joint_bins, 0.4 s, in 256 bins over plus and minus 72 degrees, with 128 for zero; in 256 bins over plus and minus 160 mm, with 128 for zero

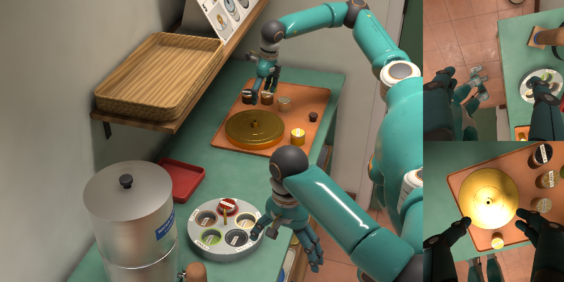R joints 110 100 -71 112 -82 87 -26, 493 -375 158, 13 -5 -99, -43 -90 -1, 78, tips 0 -48 145, 12 47 147, -12 47 146. L joints 122 108 -68 124 -64 100 24, 384 337 227, 0 0 -100, 92 -40 0, 126, tips 0 75 145, 12 -74 147, -12 -74 147. Torso joints 342. Camera 372 1082 1087, 16 -78 -61, -99 -16 -6

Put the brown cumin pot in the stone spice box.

117 145 126 115 128 119 117 159 128 128 128 128 128 128 128 128 128 128 128 128 128 128 128 128 255 128 128 128 128 128 128 128 128 128 128
